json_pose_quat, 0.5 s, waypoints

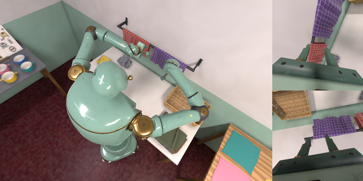R 516 -147 558, 65 5 -76, -8 100 -1, 50. L 544 137 545, 83 1 -56, -56 0 -83, 49. Base. Camera -155 -302 1288, 42 29 -86, 64 -77 6
{"right": {"position": [0.516, -0.147, 0.558], "rotation": [0.345, -0.041, 0.938, 0.009], "gripper": 0.050}, "left": {"position": [0.544, 0.137, 0.545], "rotation": [0.333, -0.628, 0.623, -0.327], "gripper": 0.049}, "base": [0.000, 0.000, 0.000]}

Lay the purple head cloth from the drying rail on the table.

{"right": {"position": [0.571, -0.150, 0.534], "rotation": [0.370, -0.279, 0.876, -0.134]}, "left": {"position": [0.589, 0.128, 0.522], "rotation": [0.334, -0.628, 0.621, -0.330]}}
